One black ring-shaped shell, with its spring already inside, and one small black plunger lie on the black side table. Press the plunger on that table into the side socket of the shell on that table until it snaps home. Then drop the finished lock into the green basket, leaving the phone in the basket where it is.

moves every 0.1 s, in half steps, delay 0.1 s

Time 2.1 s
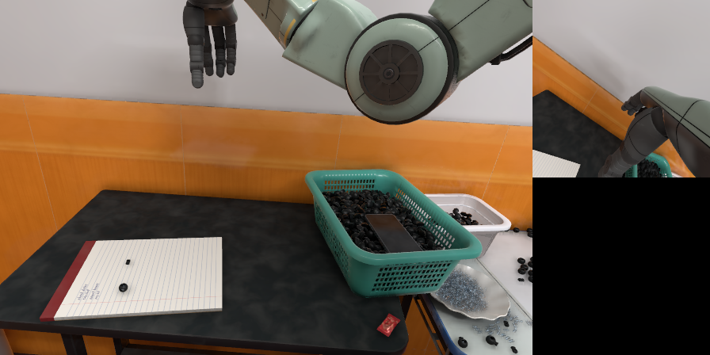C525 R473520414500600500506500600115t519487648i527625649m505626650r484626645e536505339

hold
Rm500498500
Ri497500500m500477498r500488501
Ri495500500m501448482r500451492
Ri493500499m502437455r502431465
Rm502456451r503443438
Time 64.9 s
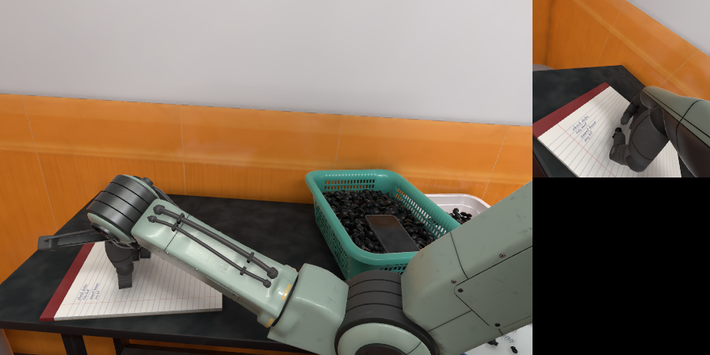C525 R440606375493600507462491592008t523536629i524575630m508552590r487549580e539574317

R498484499506436492500t499500500i499500500m499500500r500500501
R498484499506438492500t500501500i500502500m500500501r500500501
R498484499508436493500
R498484499508436493500
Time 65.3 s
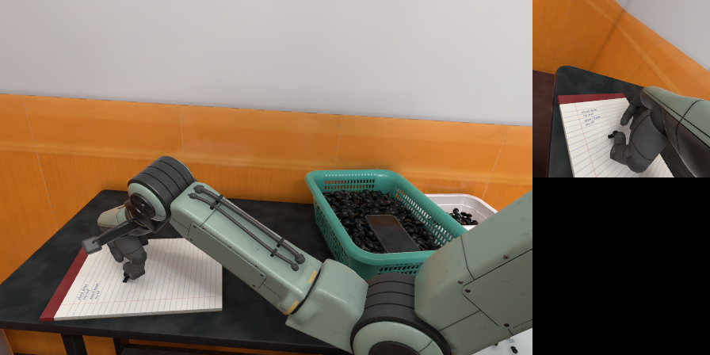C525 R439603375495599510422490562007t522537628i524575630m508552589r487548580e543575321

R497484500506438492500
R497486500506440492500
R497488500505450494500
R498492499504464495500
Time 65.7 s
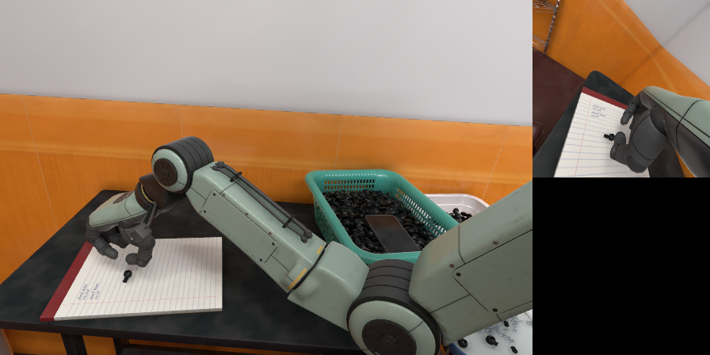C525 R439600375496599514403493525008t523537628i524576630m508552590r487549580e542574325

R498494499501480498500
R500498500498494499500
hold
hold
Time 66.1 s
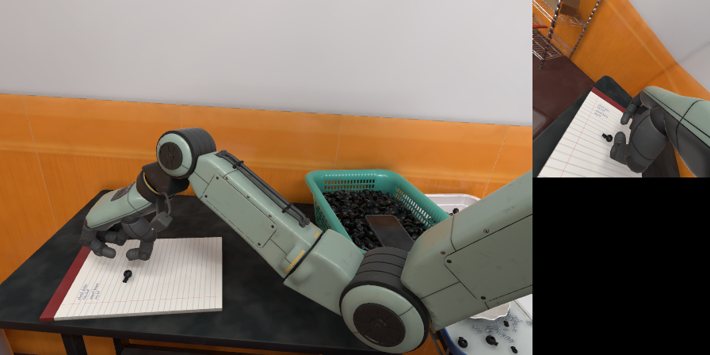C525 R439598375496599515400495507008t523537628i524576630m508552590r487549580e541572328

hold
hold
hold
hold
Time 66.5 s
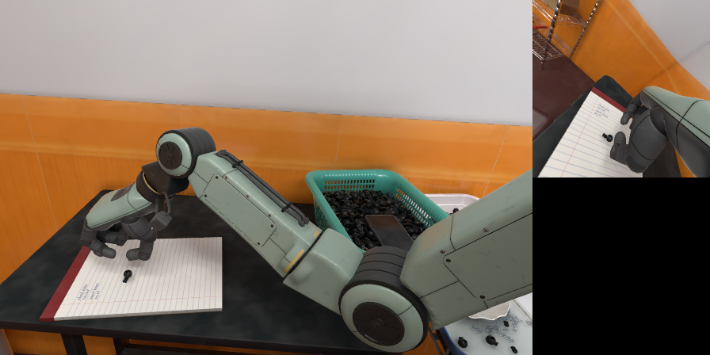C525 R439599375496599514400495507008t523537628i524576630m508552590r487549580e541572328

hold
hold
R501514496500498500500
R500530493500496500500
R500536490500496500500
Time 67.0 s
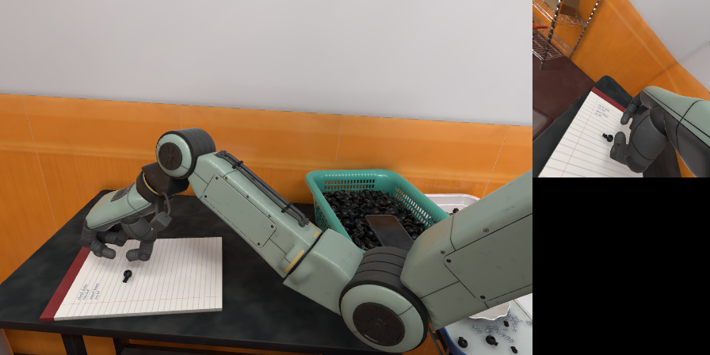C525 R439601374496599514400495506008t523537628i524576630m508552590r487549580e542573328

R499536492500496500500
R499536494500496500500
R501534496
R502526497500498500500
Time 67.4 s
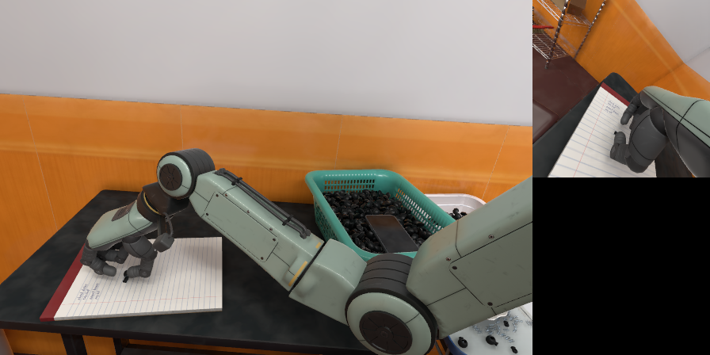C525 R438609373496599514400495504008t523537628i524576630m508552590r487549580e543574326

R501514498
R500504500500498503500
hold
R502502501500500500500t500501500i500499500
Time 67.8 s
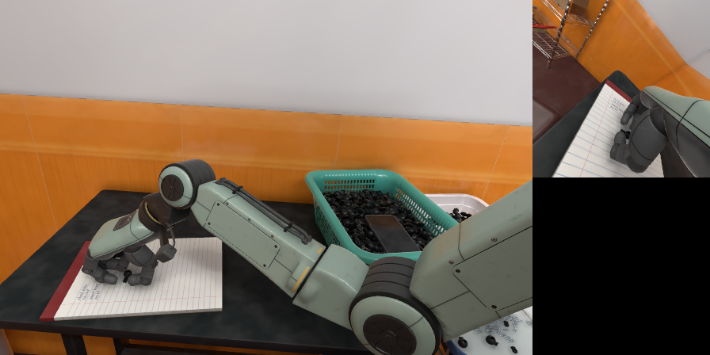C525 R438611372495599514400495502007t523537628i524575630m508552590r487549580e544574326

Rt500503499i500497499m500500497r500500497
Rm500499496r500500496
Rm500500496
Ri500499500m500500496r500500497
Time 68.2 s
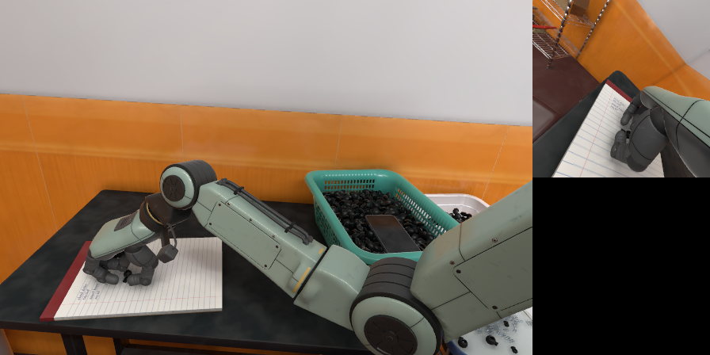C525 R439612372495599514400495502003t523540627i524573629m508552586r487549577e544574326

Rm500500496r500500497
Rt500499501i500501501m500500497r500501497
Rm500501499r500501499
Rt500498501m500501502r500500501
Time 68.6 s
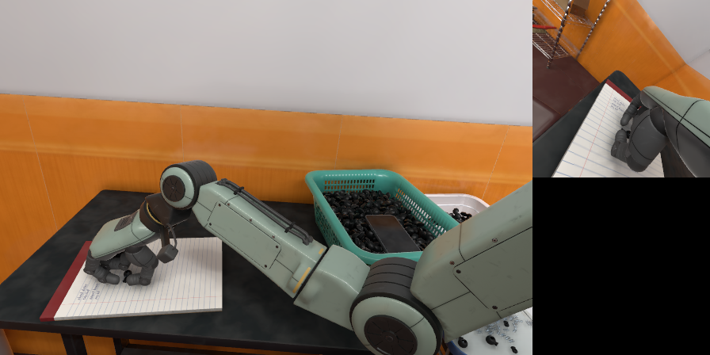C525 R439612372495599514400495502003t523540627i524572629m508552582r487549573e544574326

Rm500500503r500500502
Ri500502501m500500503r500500503
Rm500500502
Rm500500502r500499502
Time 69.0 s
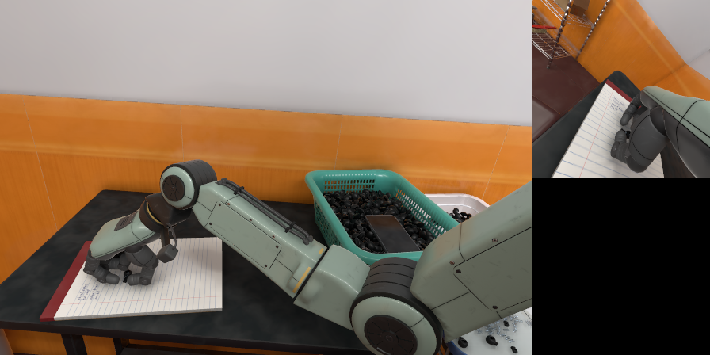C525 R439612372495599514400495502004t523539628i524573630m508553585r487549576e544574326

Ri499501501m500500502
Rr500500501
Rr500500501
Rt500501500i500499500m500500501
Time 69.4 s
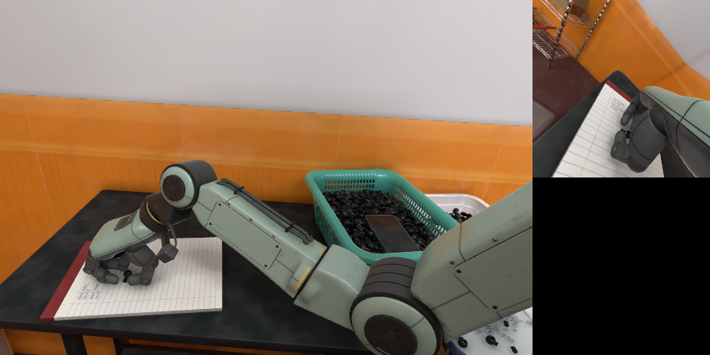C525 R439612372495599514400495502005t523539628i524574630m508553587r487549577e544574326

R500500500t500503499i500497499m500500499r500500499
R500496500t500504499m500500496r500500496
hold
Ri500498500m500500496r500500497
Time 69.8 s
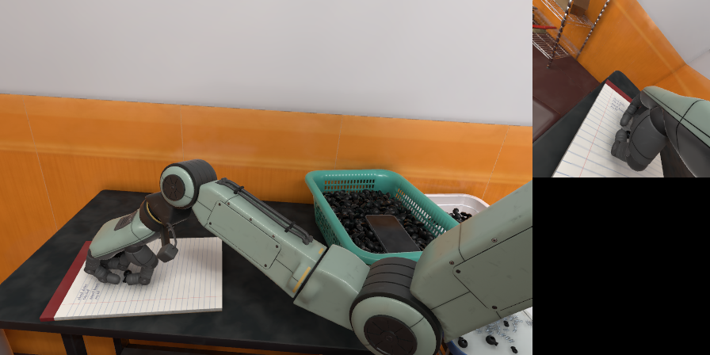C525 R439611372495599514400495502000t523542627i524571629m508553584r487549574e544574326

Rt500498502i500501502m499500506r500500505
Rt500501502i500498502r500500506
Rt499503501i500496501
Rt500505500i501495500
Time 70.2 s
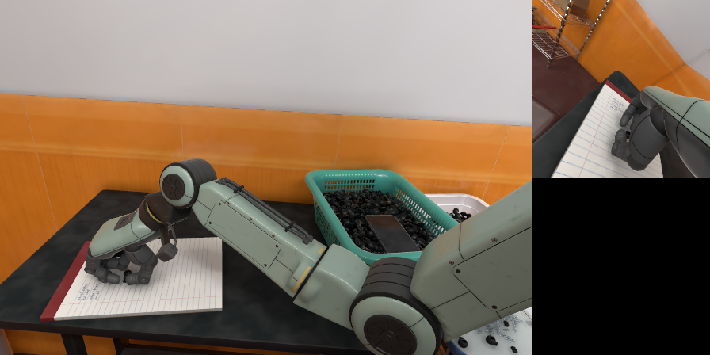C525 R439611372495599514400495502000t522543629i524569631m507552589r487548579e544574326

Rt500505500i501494500
Rt500504500i500495500
Rt500500499i500498499
Rt501502497i501497497m500500498r500500498
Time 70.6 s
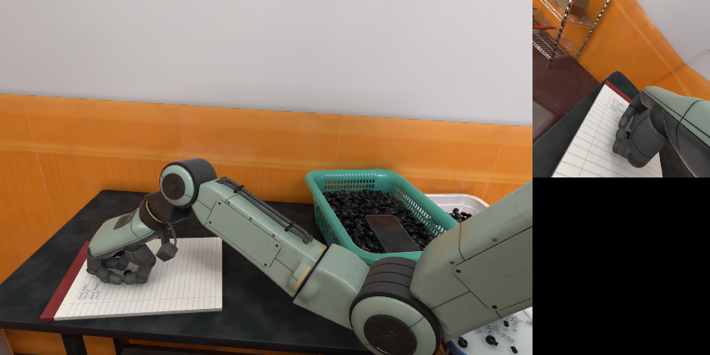C525 R439611372495599514400495502000t522546630i524566632m507552590r487549580e544574326

Rt501503497i501496497m501500496r500500496
Rt501505498
Rm500500496r500500496
Rm500500496r500500497
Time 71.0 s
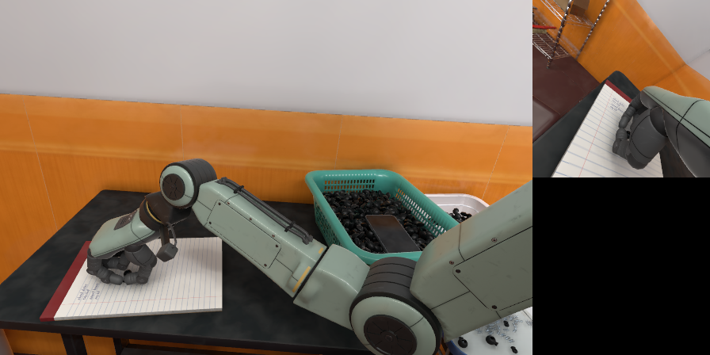C525 R439611372495599514400495502000t522545629i525566631m508553585r487549575e544574326

Rm500500496r500500497
Rm500500496r500501497
hold
R501500498500498503500m500501497r500501498
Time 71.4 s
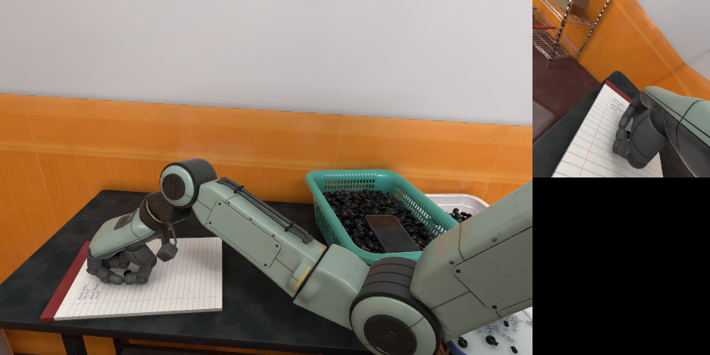C525 R439611372495599514400495502000t522545629i525566631m508553580r487550571e544574326

R502498497501494506500
R502496497500490513500r500501498
R501496498501488518500
R503500500502488517500
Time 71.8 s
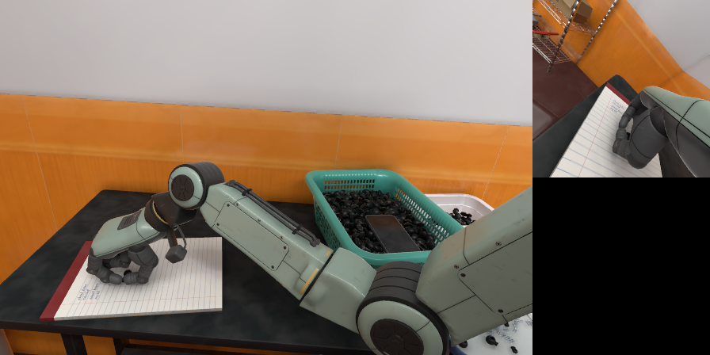C525 R438610372485598514401486495000t522545629i525566631m508554578r487551569e548576325

R503500500502490514500
R503500500500494507500
hold
hold
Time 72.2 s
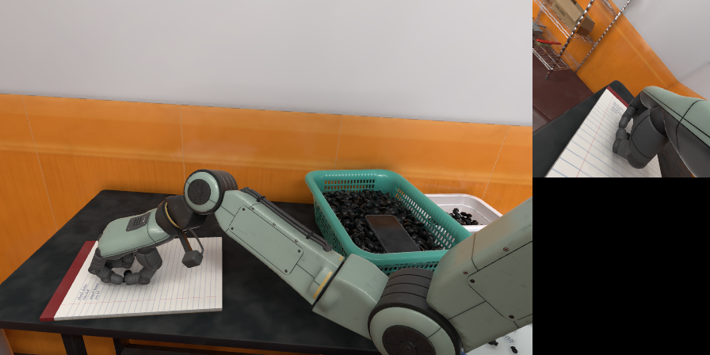C525 R439610372479597514403480490000t522545629i525566631m508554578r487551569e550578325

hold
R500500500
hold
hold
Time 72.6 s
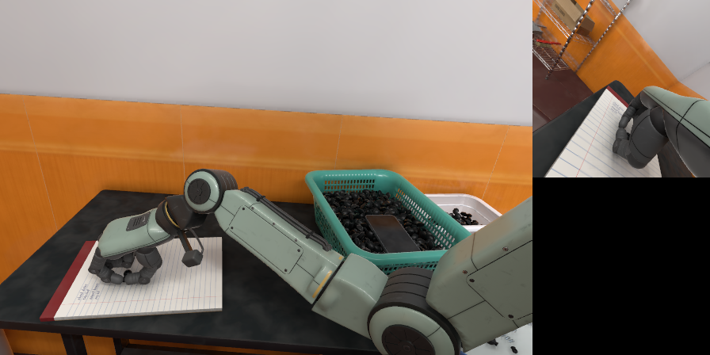C525 R439610372479597514403480491000t522545629i525566631m508554578r487551569e550578325

hold
hold
hold
hold
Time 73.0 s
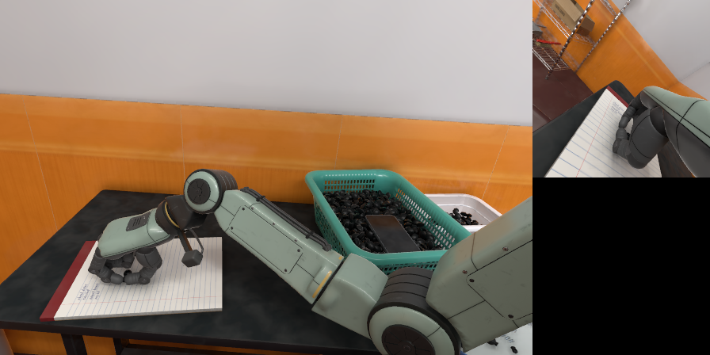C525 R439610372479597514403480491000t522545629i525566631m508554578r487551569e550578325

hold
hold
R500500500502504494500
R500500500503510487500
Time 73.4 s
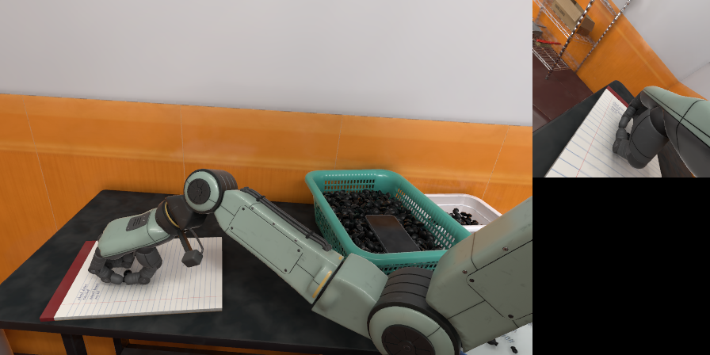C525 R439610372481597515402482492000t522545629i525566631m508554578r487551569e550577325

R496500499502516481500
R496500499501516476500
R497498500500514480500
R500498500499510489500
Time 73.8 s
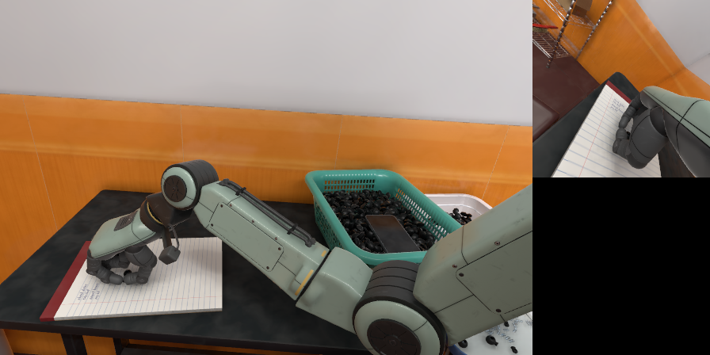C525 R439610372497599516400497503000t522545629i525566631m508554578r487551569e543574325

hold
R500498500501500498500
R500500500
hold
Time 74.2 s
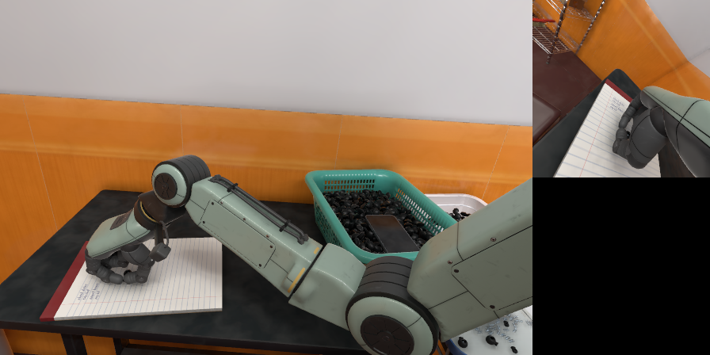C525 R439610372500599516400499505000t522545629i525566631m508554578r487551569e542574326

hold
hold
hold
hold
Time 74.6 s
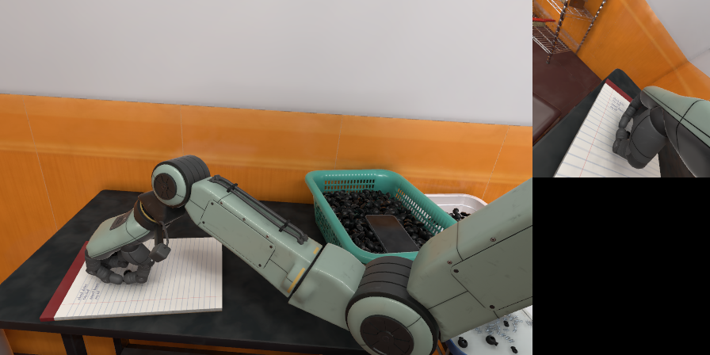C525 R439610372500599516400499505000t522545629i525566631m508554578r487551569e542574326

hold
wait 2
R500500500499500504500
R502500501500500507500
R503500502500500507500
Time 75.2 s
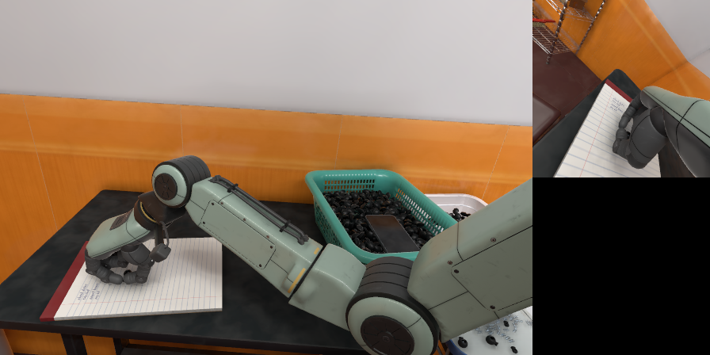C525 R439610372498599516400498505000t522545629i525566631m508554578r487551569e543574325

R502500501500500507500
hold
hold
hold
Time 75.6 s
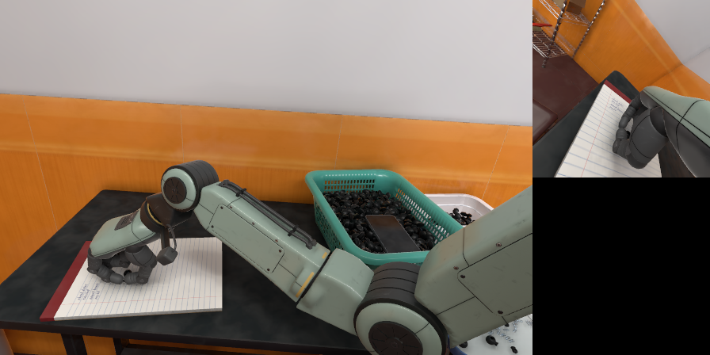C525 R439610372494599516400493505000t522545629i525566631m508554578r487551569e545575325

hold
hold
R500500503
hold
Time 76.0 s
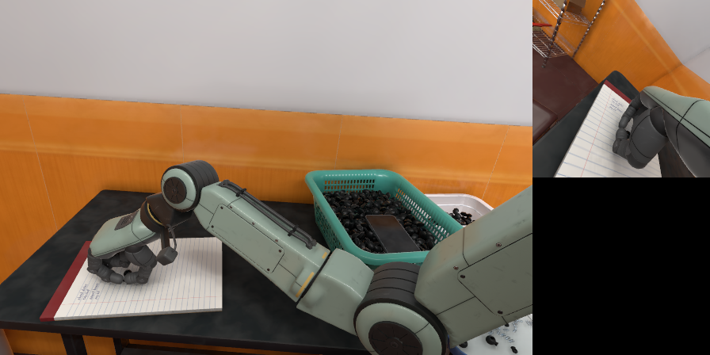C525 R439611372494599516400493505000t522545629i525566631m508554578r487551569e545575325

hold
hold
hold
hold
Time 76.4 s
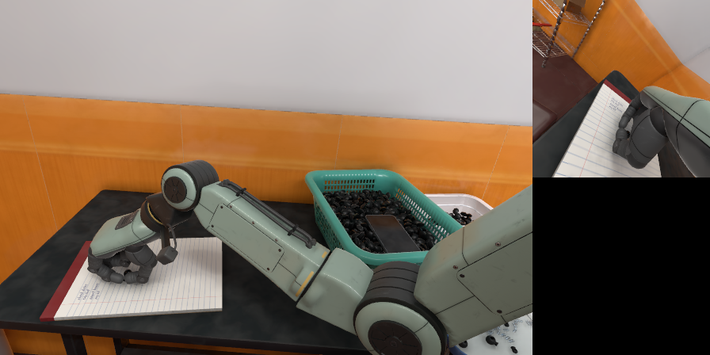C525 R439611373494599516400493505000t522545629i525566631m508554578r487551569e545575325

hold
hold
hold
hold
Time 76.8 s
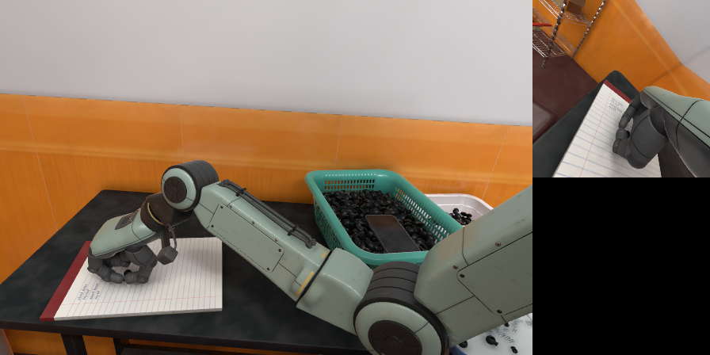C525 R439611373494599516400493505000t522545629i525566631m508554578r487551569e545575325

hold
hold
R501498498
hold
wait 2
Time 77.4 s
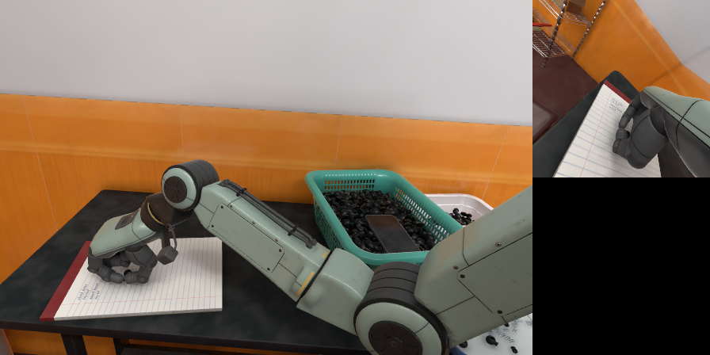C525 R439610372494599516400493505000t522545629i525566631m508554578r487551569e545575325

hold
hold
hold
hold
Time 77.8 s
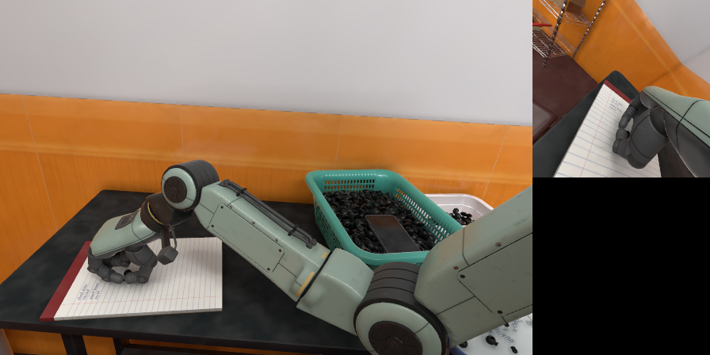C525 R439610372494599516400493505000t522545629i525566631m508554578r487551569e545575325

hold
hold
R500500503
hold
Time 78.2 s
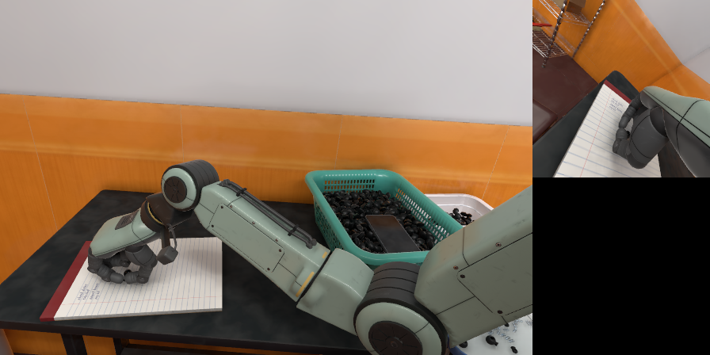C525 R439610373494599516400493505000t522545629i525566631m508554578r487551569e545575325

hold
R499498502
hold
R500500500
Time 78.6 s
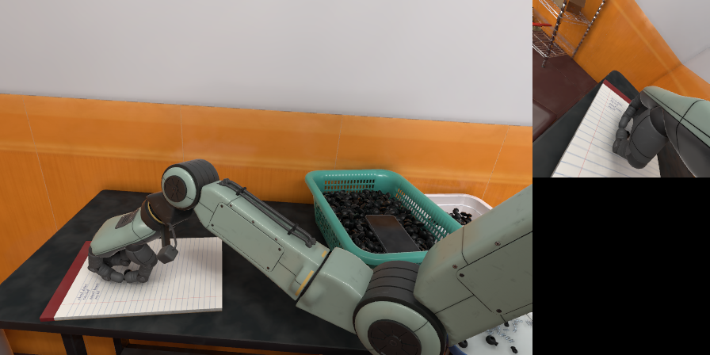C525 R439610373494599516400493505000t522545629i525566631m508554578r487551569e545575325

hold
hold
hold
hold
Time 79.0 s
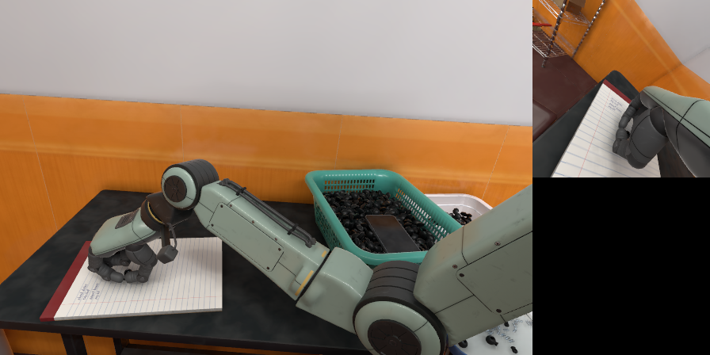C525 R439610373494599516400493505000t522545629i525566631m508554578r487551569e545575325

hold
hold
hold
hold
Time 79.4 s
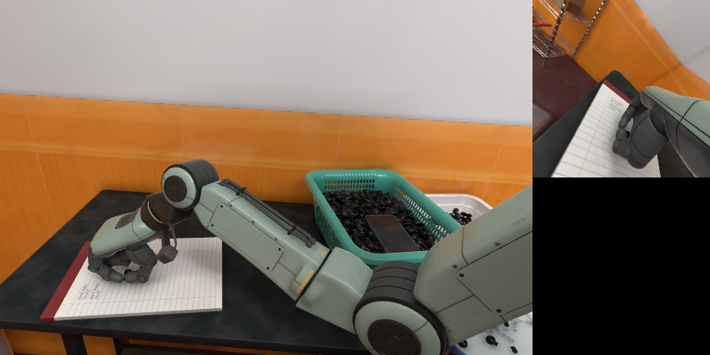C525 R439610373494599516400493505000t522545629i525566631m508554578r487551569e545575325

R502500501493500500500
R500498503484500498500
R499498504481500498500
R500498503483500499500
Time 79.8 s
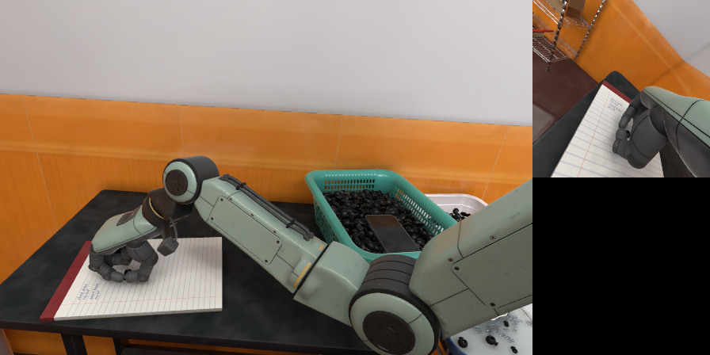C525 R439610373495600507400495505000t522545629i525566631m508554578r487551569e543573328

R502500501487500500500
R500498500493500500500
hold
hold
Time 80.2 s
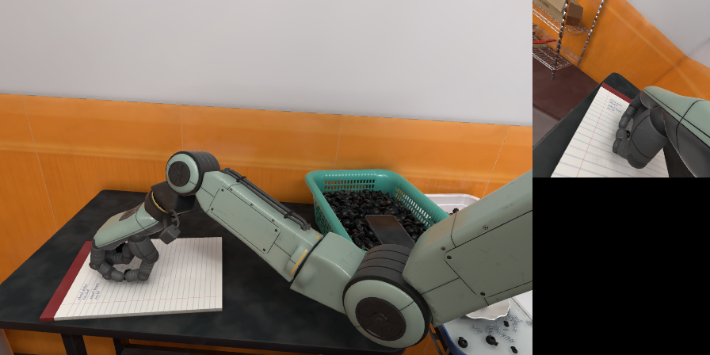C525 R439610373495600500400495505000t522545629i525566631m508554578r487551569e543572330

hold
hold
hold
hold
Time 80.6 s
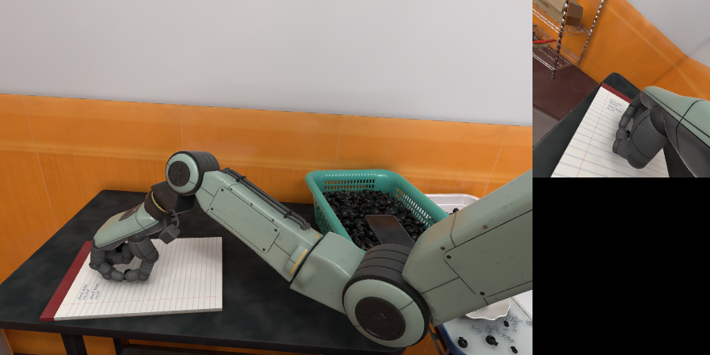C525 R439610373495600500400495506000t522545629i525566631m508554578r487551569e543572330

hold
hold
hold
R500500503
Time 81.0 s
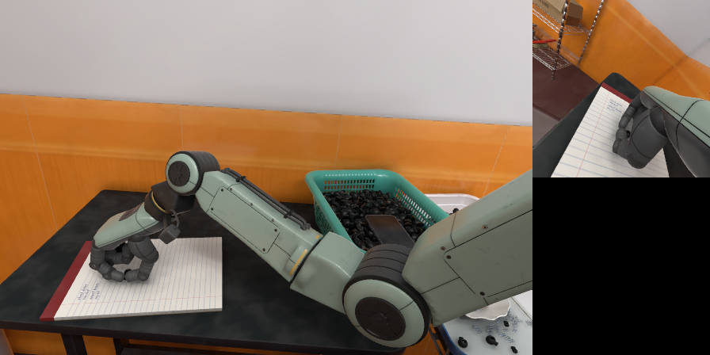C525 R439610373495600500400495506000t522545629i525566631m508554578r487551569e543572330

hold
R500500503
hold
R499498502
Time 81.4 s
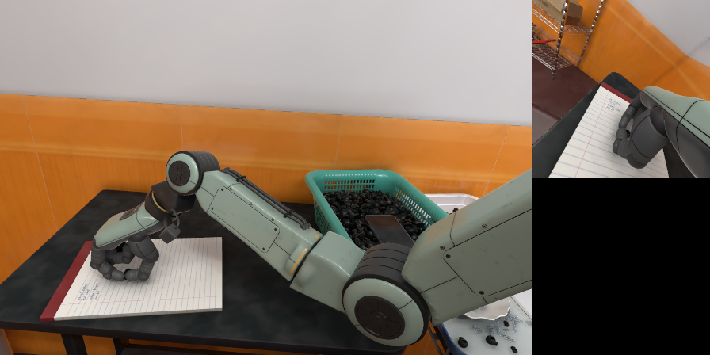C525 R439610373495600500400495506000t522545629i525566631m508554578r487551569e543572330

hold
hold
hold
Rt500504497
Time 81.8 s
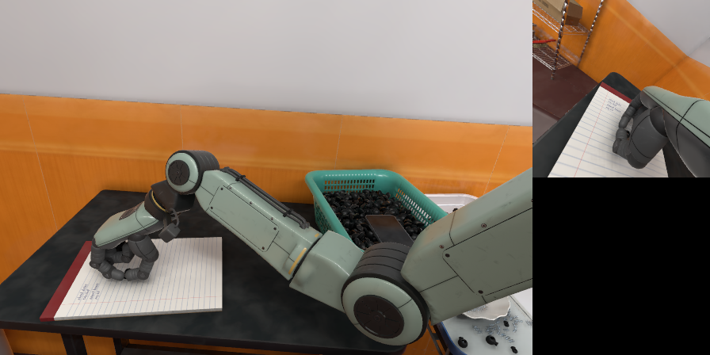C525 R439610374495600500400495506000t522545629i525566631m508554578r487551569e542572330

hold
hold
hold
hold
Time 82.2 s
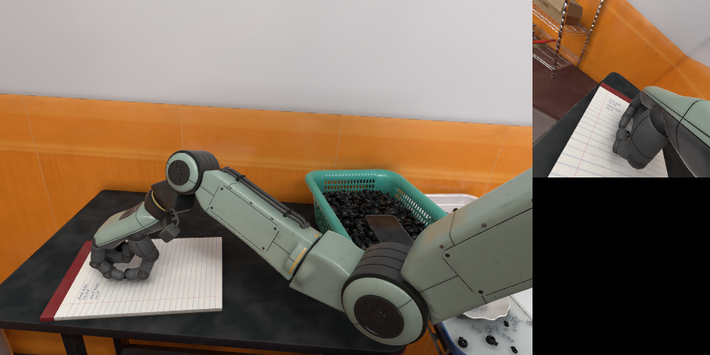C525 R439610374495600500400495506000t522545628i525566631m508554578r487551569e542572330

hold
hold
R502500501
R500498503
hold
